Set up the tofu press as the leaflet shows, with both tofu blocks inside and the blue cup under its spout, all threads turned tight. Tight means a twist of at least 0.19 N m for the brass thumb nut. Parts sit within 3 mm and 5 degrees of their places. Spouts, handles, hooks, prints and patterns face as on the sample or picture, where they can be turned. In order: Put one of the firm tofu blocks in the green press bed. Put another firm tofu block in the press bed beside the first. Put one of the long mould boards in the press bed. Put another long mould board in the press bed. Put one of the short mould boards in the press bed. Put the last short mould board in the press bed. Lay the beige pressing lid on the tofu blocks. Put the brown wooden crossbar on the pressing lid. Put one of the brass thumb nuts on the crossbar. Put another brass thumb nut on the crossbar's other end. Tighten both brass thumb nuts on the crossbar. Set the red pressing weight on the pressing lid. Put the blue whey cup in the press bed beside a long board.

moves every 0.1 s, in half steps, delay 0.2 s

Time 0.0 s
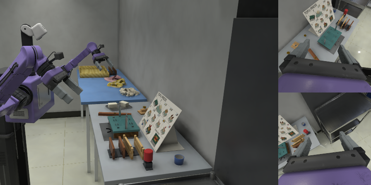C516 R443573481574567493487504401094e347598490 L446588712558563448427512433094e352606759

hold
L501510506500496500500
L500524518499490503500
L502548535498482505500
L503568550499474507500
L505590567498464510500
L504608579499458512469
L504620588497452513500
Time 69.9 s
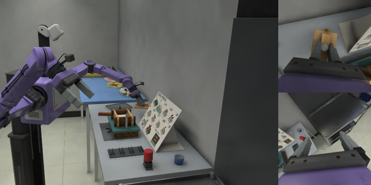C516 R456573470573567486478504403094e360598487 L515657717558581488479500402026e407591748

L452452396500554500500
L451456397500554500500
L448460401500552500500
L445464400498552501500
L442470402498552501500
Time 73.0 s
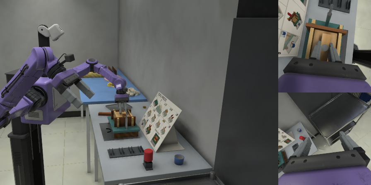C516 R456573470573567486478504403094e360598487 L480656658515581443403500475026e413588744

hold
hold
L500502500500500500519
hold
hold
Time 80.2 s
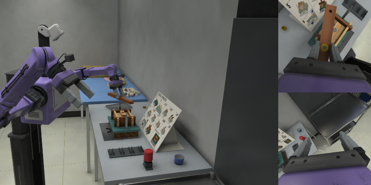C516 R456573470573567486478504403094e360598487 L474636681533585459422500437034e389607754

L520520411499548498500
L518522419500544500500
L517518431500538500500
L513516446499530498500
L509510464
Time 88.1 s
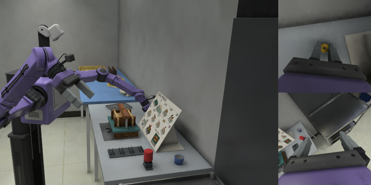C516 R456573470573567486478504403094e360598487 L541682712560579493489500401026e433604730

L421402455500510500500e430460557
L403416441500512500500e426472557
L394428432500514500500e426484553
L392436422501516502500e433492545
L394440414501516502500
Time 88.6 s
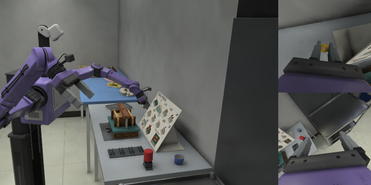C516 R456573470573567486478504403094e360599487 L529664705560579490483500401026e422596739

L399442405500518500500
L405444400500518500500
L412448392498518501500
L418450387499518503500
L425454379501518502500
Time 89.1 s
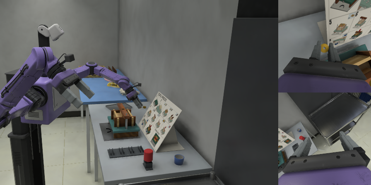C516 R456573470573567486478504403094e360598487 L509652688559579484473501404026e411595746

L432456373500518500500
L441460369500518500500
L448464365498518501500
L456468363498518501500
L463470360500518500500
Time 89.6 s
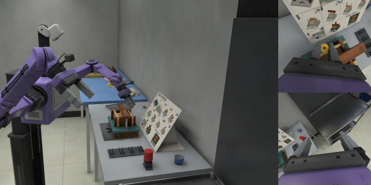C516 R456573470573567486478504403094e360598487 L496644664556579477462501408026e414590744

L470474361500518500500
L476482369500516500500
L483498399498512501500
L490514431
L494518465
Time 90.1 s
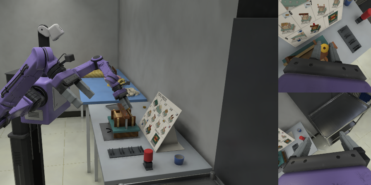C516 R456573470573567486478504403094e360598487 L489639637553580471452501413026e426580731

hold
L498506496500502500500
L500502500
L500500500
hold
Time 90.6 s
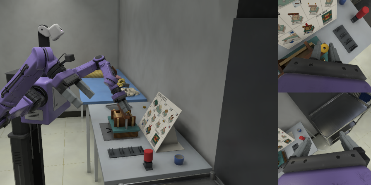C516 R456573470573567486478504403094e360598487 L488641631552580469449500414026e431579725

hold
L499500503
L499502503
L498508501
L498514501
L498518501
L500516500
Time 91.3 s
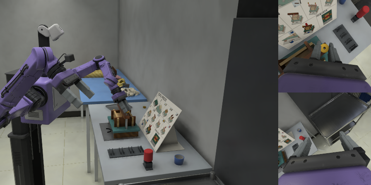C516 R456573470573567486478504403094e360598487 L488642631552580469449500414026e431579725

L500512500
hold
hold
hold
hold
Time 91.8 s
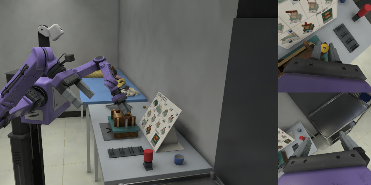C516 R456573470573567486478504403094e360598487 L488644631552580469449500414026e432580725

L500498500500500500515
hold
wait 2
L500498500
L501484502
L501468506
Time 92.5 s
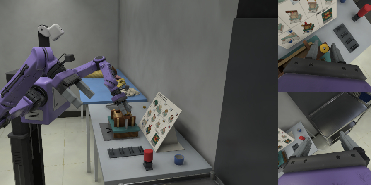C516 R456573470573567486478504403094e360598487 L488644631552580469449500414041e432580725

L505454529500494500500
L512450555500488500500
L520468593500480500500
L525492622500476500500
L528516640500472500500
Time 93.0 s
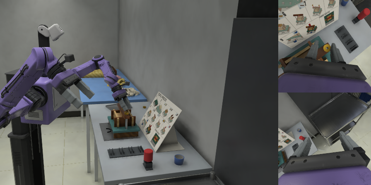C516 R456573470573567486478504403094e360598487 L489638636553580471452500412041e429579727

L532524648500470500500
L533530649500468500500
L533532649500468500500
L530534648500468500500
L531536650501470502500
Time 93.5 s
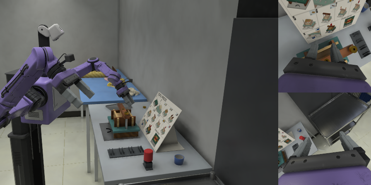C516 R456573470573567486478504403094e360598487 L495640663558580481469500405041e417585740

L531536650503470501500
L531538650503470501500
L530540648502468499500
L529540647500468500500
L529542647500468500500
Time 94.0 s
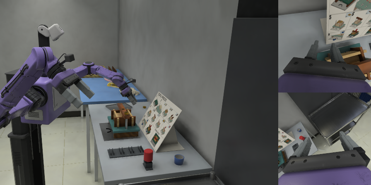C516 R456573470573567486478504403094e360598487 L501647692560580493489500401041e405595749

L527544648500470500500
L527546648500470500500
L529544647502470499500
L529546647503470501500
L528546645503470501500
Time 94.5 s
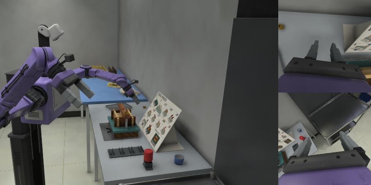C516 R456573470573567486478504403094e360598487 L507655720560580505510499400041e398602752

L528548645500470500500
L528548645500470500500
L528550645500470500500
L526550641502470499500
L524546629502472499500e546494484
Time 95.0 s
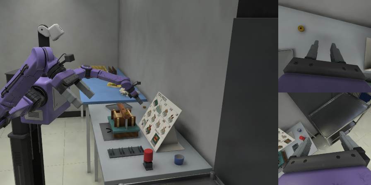C516 R456573470573567486478504403094e360598487 L512665749557580517529500404041e399602752

L521540613502476499500
L518534594502480499500
L516528577502484499500
L513518552
L509510527499494498500
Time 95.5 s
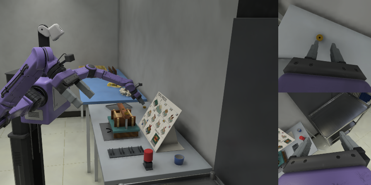C516 R456573470573567486478504403094e360598487 L516674772553580527545500411041e407601749

hold
hold
L500498500
hold
L500502500
L508514503
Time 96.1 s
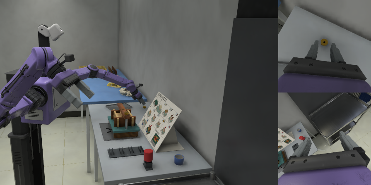C516 R456573470573567486478504403094e360598487 L517675777553580529548500412041e411601747

L515526508501498502500
L524536512
L528542515
L528540515
L522536513
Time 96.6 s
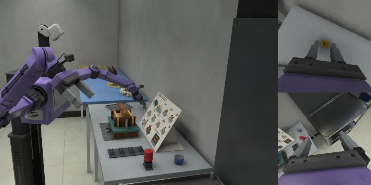C516 R456573470573567486478504403094e360598487 L520679778552580529549500413041e415602745

L515524508
hold
hold
L501500502500500500474
hold
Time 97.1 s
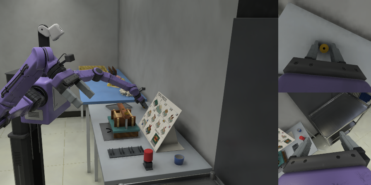C516 R456573470573567486478504403094e360598487 L523685780552580529549500413041e422606740

hold
hold
L499498498
L496488491500502500500
L490476480500508500500
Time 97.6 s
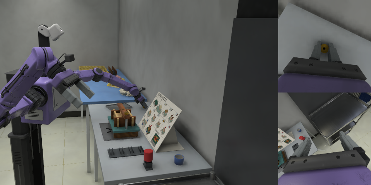C516 R456573470573567486478504403094e360598487 L523685781552580529549500413026e422606740

L477460458500518500500
L466448432499528498500
L454438409499536498500
L448432392499542498500
L443430383500546500500
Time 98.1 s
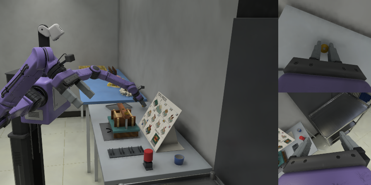C516 R456573470573567486478504403094e360598487 L520679774554580525541501409026e416603744

L442430379500548500500
L441430378500548500500
L440432376500548500500
L438432377498548501500
L435436376498550501500
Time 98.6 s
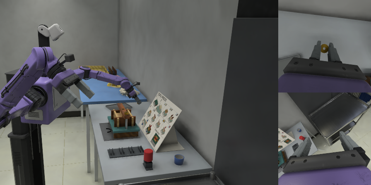C516 R456573470573567486478504403094e360598487 L509666752560580508512501401026e395605753

L435438376498550501500
L434438374500550500500
L434442374500550500500
L433444375500550500500
L433446375500552500500
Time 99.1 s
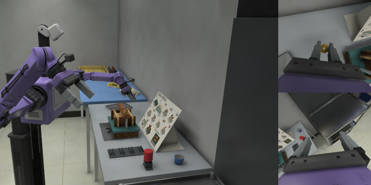C516 R456573470573567486478504403094e360598487 L497653728559580488480500402026e384612754

L430448374498552501500
L430452374499552503500
L430456374499550503500
L433460379501550502500
L438468390500546500500
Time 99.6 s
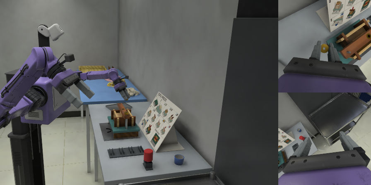C516 R456573470573567486478504403094e360598487 L484643703552580470449501414026e380615754

L452488419498534501500
L469508448498522501500
L485516474
hold
hold
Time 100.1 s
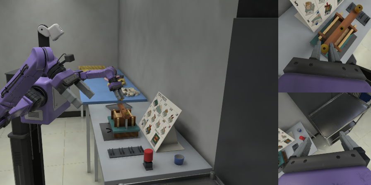C516 R456573470573567486478504403094e360598487 L475640686543580458430500429026e382613754

hold
hold
L499502498
L500504500
L500508500
L500514500
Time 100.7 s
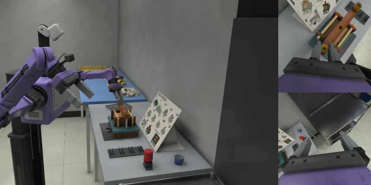C516 R456573470573567486478504403094e360598487 L474641685542580457429500430026e382613754

L500518500
L500518500
L500514500
hold
hold
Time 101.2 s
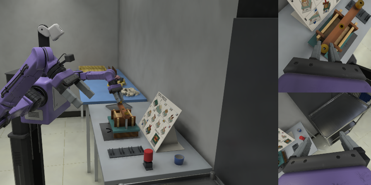C516 R456573470573567486478504403094e360598487 L474644685542580457429500430026e382614754

hold
L500500500500500500515
hold
L500500500
hold
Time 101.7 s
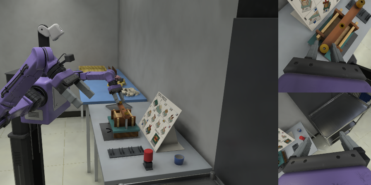C516 R456573470573567486478504403094e360598487 L474645685542580457429500430041e382614754

L500498500
L500488500
L500474500
L500448500
L500430500
L500430500
L499442498
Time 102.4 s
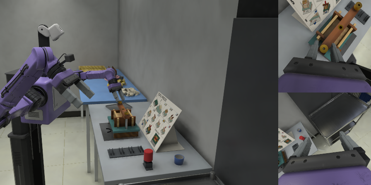C516 R456573470573567486478504403094e360598487 L474640685542580457429500430041e382613754

L499464498
hold
hold
hold
hold
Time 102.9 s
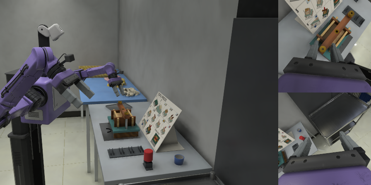C516 R456573470573567486478504403094e360598487 L474631685542580457429500430041e385611754

B500500501
B500500508
B500500521
R501500502 L499500503 B500500537
R504500504 B500500551
L498500505 B500500562
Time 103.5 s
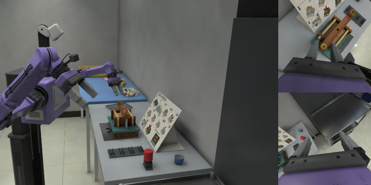C516 R461573473574567489482504402094e363598488 L472631689544580459431500427041e382611755

B500500570
R501498502 L499500503 B500500575
R501498502 B500500577
B499500575
B499500569
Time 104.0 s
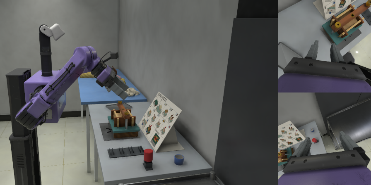C516 R494573504574567507505504400094e393598493 L453631716552580470450500413041e352611758

B499500560
R496500497 B500500549
B500500536
L501500497 B500500521
R500500496
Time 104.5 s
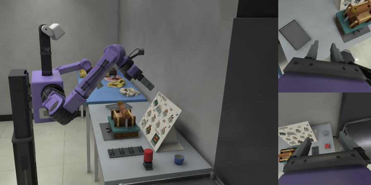C516 R516573538571567523527504404094e422598506 L430631735557580482471500404041e320611754

R497500495 L503500496
hold
L502500499
R500500500
hold
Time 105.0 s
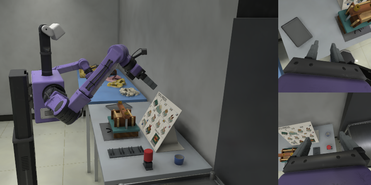C516 R518573541570567524529504404094e426598509 L428631737558580484473500404041e316611753

hold
hold
R495512516499500503500 L510502488502500504500
R490524534497500508500 L521504476502500508500
R481542556496500513500 L540510455504500516500
R478554572494502519500 L558512437507500523500
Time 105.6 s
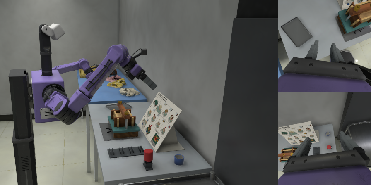C516 R518573542570567524529504404094e426598508 L428631736557581484473500404041e316611753

R472566588491502522500 L573514418510500529500
R469574598490502525500 L583516407510500533497
R464580607489502528500 L587518402510500533500
R462582611490502530460 L588518400510500533500
R461582614490500530460 L588516400510500533500
